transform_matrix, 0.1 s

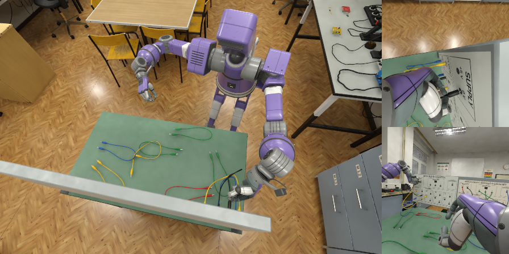R 373 -345 231, 22 62 -75, 88 20 42, 10, tips 18 29 106, 18 65 108, 7 43 74, -10 40 66. L 720 176 325, 65 -70 -29, 5 -34 94, 0, tips 18 -36 107, 19 -54 109, 6 -43 74, -10 -40 66. Base. Camera 844 119 1018, -43 -23 -87, -41 91 -4
right matrix: -0.417 0.883 0.218 0.373 0.756 0.204 0.622 -0.345 0.504 0.424 -0.752 0.231; gripper: 0.010; thumb: 0.018 0.029 0.106; index: 0.018 0.065 0.108; middle: 0.007 0.043 0.074; ring: -0.010 0.040 0.066
left matrix: 0.758 0.047 0.651 0.720 0.625 -0.342 -0.702 0.176 0.190 0.939 -0.288 0.325; gripper: 0.000; thumb: 0.018 -0.036 0.107; index: 0.019 -0.054 0.109; middle: 0.006 -0.043 0.074; ring: -0.010 -0.040 0.066
base: 0.000 0.000 0.000

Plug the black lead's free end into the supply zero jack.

right matrix: -0.417 0.883 0.218 0.373 0.756 0.204 0.622 -0.345 0.505 0.424 -0.752 0.231; thumb: 0.018 0.029 0.107; index: 0.018 0.064 0.107
left matrix: 0.758 0.046 0.651 0.720 0.624 -0.342 -0.702 0.176 0.190 0.939 -0.288 0.325; thumb: 0.018 -0.042 0.104; index: 0.020 -0.047 0.105; middle: 0.006 -0.043 0.073; ring: -0.010 -0.040 0.065
